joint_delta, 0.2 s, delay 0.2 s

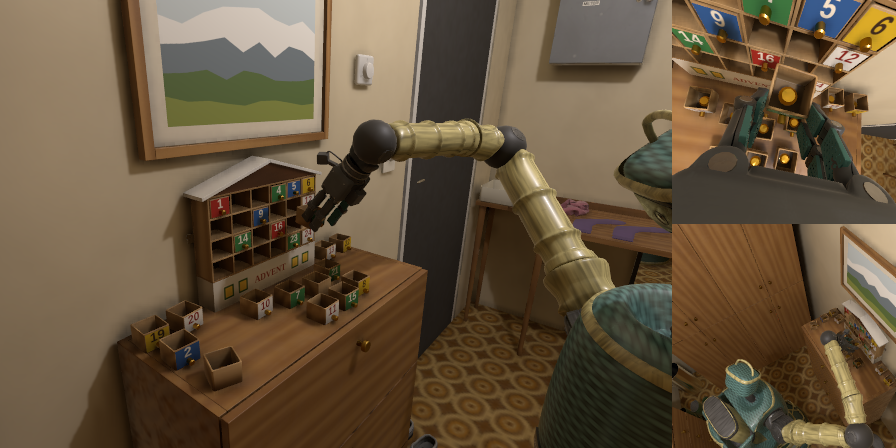R joints 146 44 65 114 -85 -87 83, 688 -209 185, 55 -22 -80, -37 -93 1, 49. Torso joints 386. Camera 368 634 468, 30 -90 -32, -94 -33 3

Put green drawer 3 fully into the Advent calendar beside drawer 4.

R494400517425510494543489
